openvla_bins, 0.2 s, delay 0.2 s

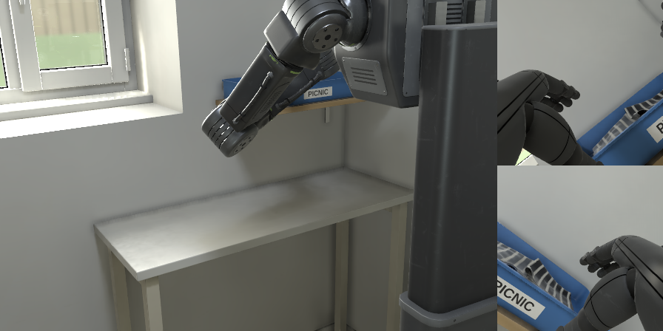R 303 -295 1542, -37 57 73, -39 -81 43, 81, tips 12 -11 103, 18 89 104, 3 89 105, -10 90 102, -23 88 86. L 151 -263 1451, -10 40 91, 18 91 -38, 81, tips 12 11 103, 18 -90 104, 3 -90 105, -10 -90 102, -23 -85 87. Base. Camera 1420, -3 -96 -29

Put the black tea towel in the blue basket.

done
